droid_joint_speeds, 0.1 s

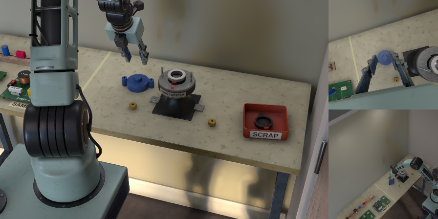R joints -19 36 -13 105 11 15 2, 625 75 118, 42 -1 -91, -2 -100 0, 45. Torso joints 376. Base. Camera -527 -402 944, 72 24 -64, 30 -95 -2

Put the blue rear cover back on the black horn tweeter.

[0.12, 0.15, 0.13, -0.01, 0.01, -0.15, -0.08, 0.68, 0.000, 0.000, 0.000, 0.00]
